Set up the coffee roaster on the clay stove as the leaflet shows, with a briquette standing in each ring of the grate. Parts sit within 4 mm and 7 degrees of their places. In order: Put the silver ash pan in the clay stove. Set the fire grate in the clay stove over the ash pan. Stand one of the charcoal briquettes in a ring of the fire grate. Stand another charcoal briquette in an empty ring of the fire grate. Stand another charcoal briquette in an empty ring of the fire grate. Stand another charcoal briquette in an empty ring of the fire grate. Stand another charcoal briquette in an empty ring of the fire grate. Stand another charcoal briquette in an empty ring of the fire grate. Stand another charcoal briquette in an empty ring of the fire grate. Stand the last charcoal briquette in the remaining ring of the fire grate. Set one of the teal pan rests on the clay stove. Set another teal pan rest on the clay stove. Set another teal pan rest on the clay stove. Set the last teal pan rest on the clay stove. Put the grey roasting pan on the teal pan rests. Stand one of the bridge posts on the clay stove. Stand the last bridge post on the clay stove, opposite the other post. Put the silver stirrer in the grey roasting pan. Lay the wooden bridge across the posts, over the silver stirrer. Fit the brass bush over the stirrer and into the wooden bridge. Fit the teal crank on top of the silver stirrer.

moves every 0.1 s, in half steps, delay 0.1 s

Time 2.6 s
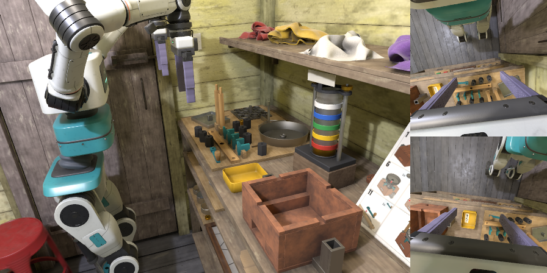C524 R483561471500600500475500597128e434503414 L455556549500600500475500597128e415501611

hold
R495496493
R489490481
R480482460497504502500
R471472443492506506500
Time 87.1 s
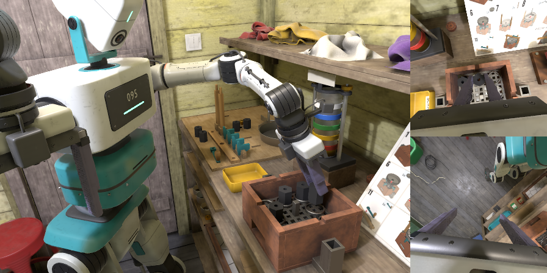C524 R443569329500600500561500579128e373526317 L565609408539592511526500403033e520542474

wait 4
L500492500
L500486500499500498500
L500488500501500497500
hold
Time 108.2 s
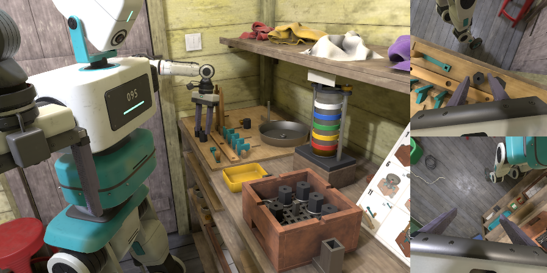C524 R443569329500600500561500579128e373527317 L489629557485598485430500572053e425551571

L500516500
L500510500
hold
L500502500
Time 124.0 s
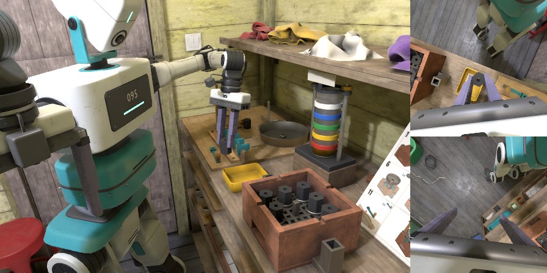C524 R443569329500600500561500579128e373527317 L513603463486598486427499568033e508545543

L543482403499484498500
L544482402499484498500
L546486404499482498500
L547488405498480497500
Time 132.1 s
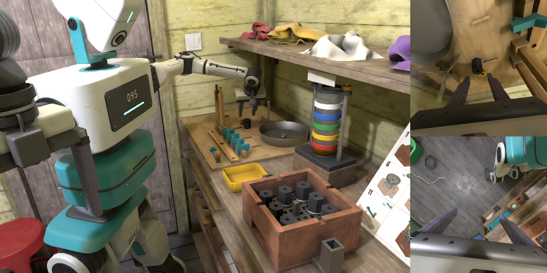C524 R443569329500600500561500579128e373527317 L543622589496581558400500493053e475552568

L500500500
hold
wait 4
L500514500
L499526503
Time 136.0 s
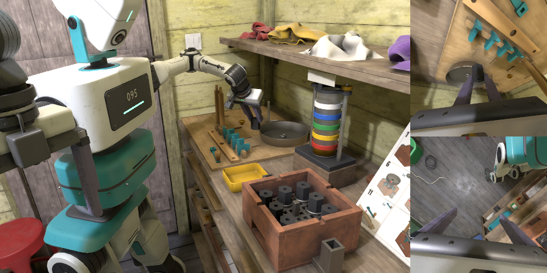C524 R443569329500600500561500579128e373527317 L547607528538581546423500563033e487547562

L509478390498538501500
L509480390500538500500
L509482390500536500500e553474454
L511482388500538500500e552474448
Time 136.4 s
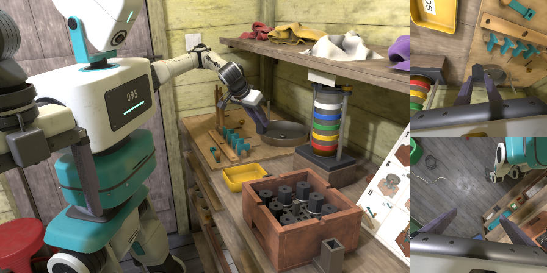C524 R443569329500600500561500579128e373527317 L549603507547581536441499580033e496544555

L510482387500538500500e549476445
L508484388498538501500e544480444
L509486390497538499500e538482442
L511486388499538498500e535480442
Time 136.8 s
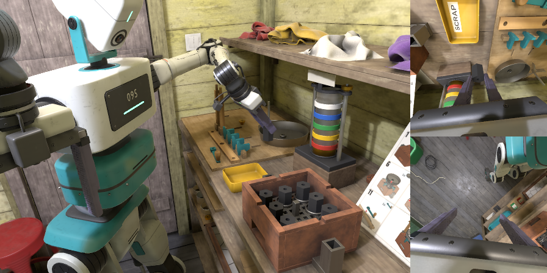C524 R443569329500600500561500579128e373526317 L551599480556581519469499595033e509538540

L511488388500538500500
L509488390500536500500
L509490390498536501500
L509492390497538499500
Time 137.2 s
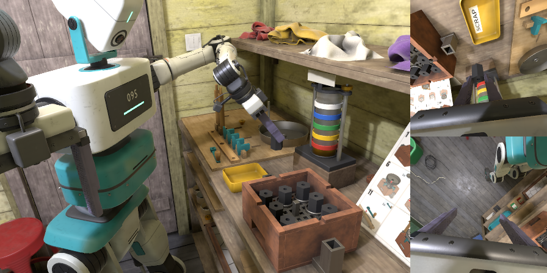C524 R443569329500600500561500579128e373527317 L553596458559581506493499600033e515535530

L508496391499538498500e520496448
L508498391499538498500e517492443
L506500392500538500500
L504502393498538501500
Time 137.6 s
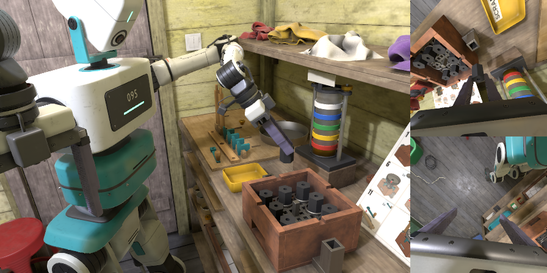C524 R443569329500600500561500579128e373527317 L555595431557581487524499597033e520534513

L506506395498538501500
L505510397497538499500e510510447
L502516400497538499500e508512451
L500524403499536498500e507520449
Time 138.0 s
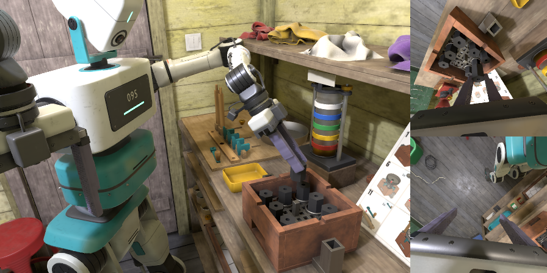C524 R443569329500600500561500579128e373527317 L556597408551581471551499586033e523537501

L499530416500532500500e506526455
L498534433498526501500e504526463
L500532457498516501500
L500528478497510499500
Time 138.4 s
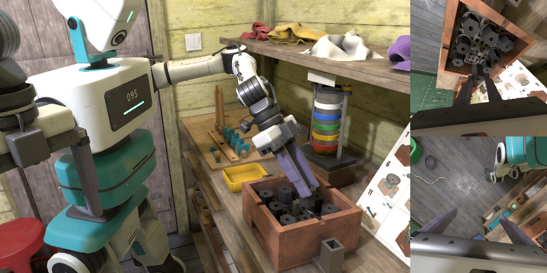C524 R443569329500600500561500579128e373527317 L555603393543581461567500574033e524541494

L500518493
L500510500
hold
L500502500
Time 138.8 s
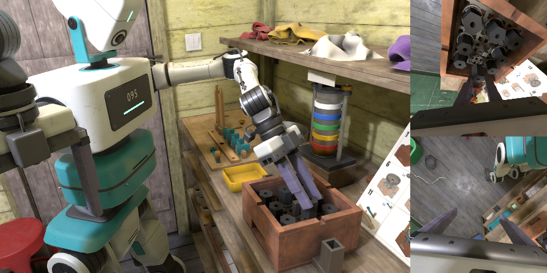C524 R443569329500600500561500579128e373527317 L555607390542581458570500571033e524544492

hold
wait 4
L500508500502500499500
L502516499
L502524499
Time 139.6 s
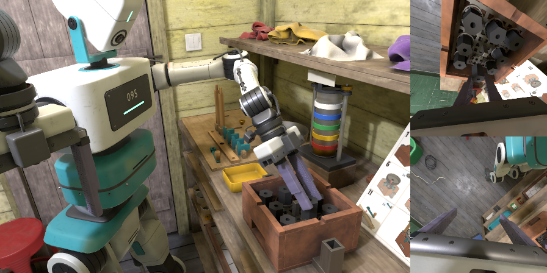C524 R443569329500600500561500579128e373527317 L555608389542581459570500571033e524544492

L500528500
L500528500
L500526500
L500520500
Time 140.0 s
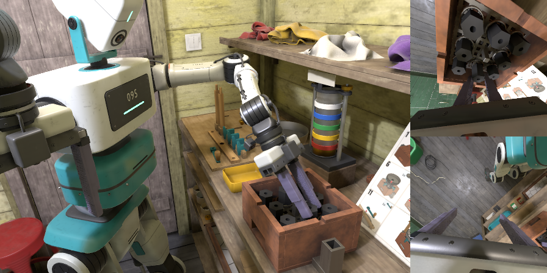C524 R443569329500600500561500579128e373527317 L556614389542581459570500571033e524548491

L500514500
L500510500
L500508500
hold
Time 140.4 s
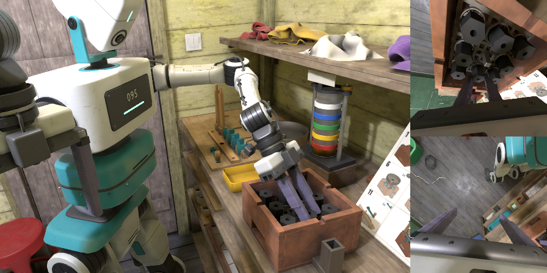C524 R443569329500600500561500579128e373527317 L556617389542581459570500571033e524549491

hold
L501502502501500502510
L501498502500500500506
L500486500502500499500e499482498
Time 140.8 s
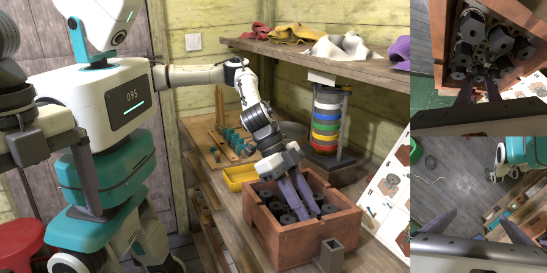C524 R443569329500600500561500579128e373527317 L556617389542581459570500571033e524549491

L500468500502500499497
L498450501
L498440508499496503500
L493442539499488506500
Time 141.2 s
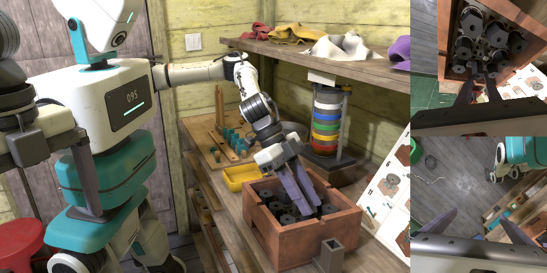C524 R443569329500600500561500579128e373527317 L556610390542581459570499571033e524545491

L487454569500480510500
L484476593500474510500e495474567
L482494604502472511500
L481506610502474511500
